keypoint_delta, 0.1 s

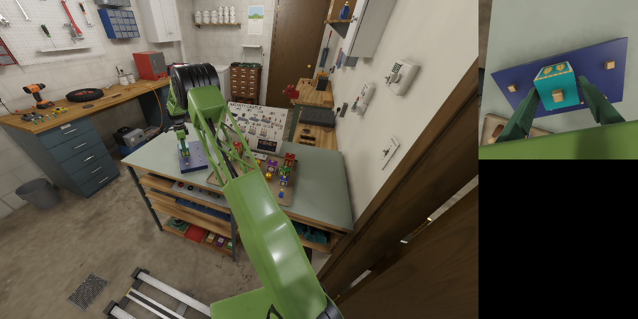R -348 606 902, 0 100 0, -33 0 94, 70. Base. Head -14 38. Camera 691, 0 61 79, 100 0 0

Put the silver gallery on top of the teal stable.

R501497500500500496498500504 B500500500 E500500
